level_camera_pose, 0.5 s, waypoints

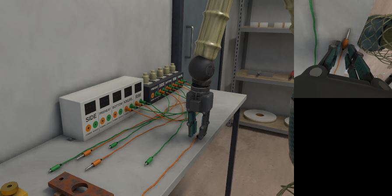R 179 401 819, 1 100 2, 84 0 -54, 25. Camera 433, 0 32 95, 100 1 0
R545600455501600502584500446025

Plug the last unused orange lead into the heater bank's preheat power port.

R545604455500600502584501447025
